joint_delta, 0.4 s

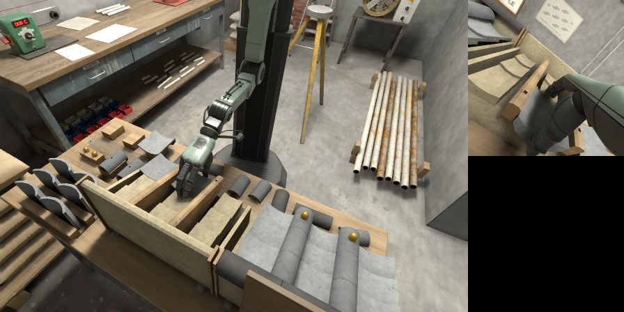R joints 9 2 96 -8 -38 10, 674 -96 115, 39 -10 -91, 88 -24 40, 115, tips 19 -13 147, 31 125 149, 8 126 150, -13 48 79. Torso joints 715. Base. Camera 1148 126 788, -68 -13 -72, -22 97 3

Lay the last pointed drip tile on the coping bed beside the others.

R506491562518443479500t500500500i500501500m500500500r500500499
